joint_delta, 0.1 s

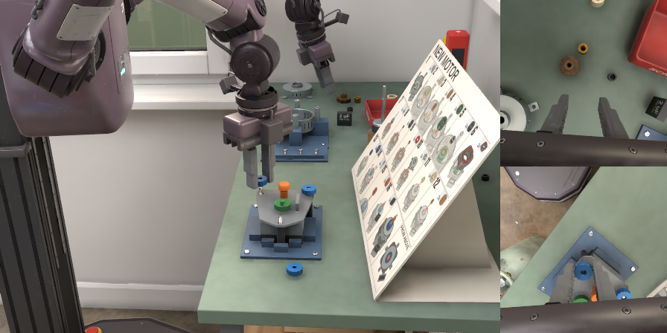R joints -35 136 38 130 -59 23 -143, 381 -212 82, 0 0 -100, 79 61 0, 24. L joints 115 55 -121 96 -67 -1 -38, 567 331 58, 29 6 -96, 22 -98 1, 40. Torso joints 631. Base. Camera 363 -1192 571, 0 90 -43, 100 -2 -4

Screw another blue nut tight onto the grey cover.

R504503495504505495468476 B500500500
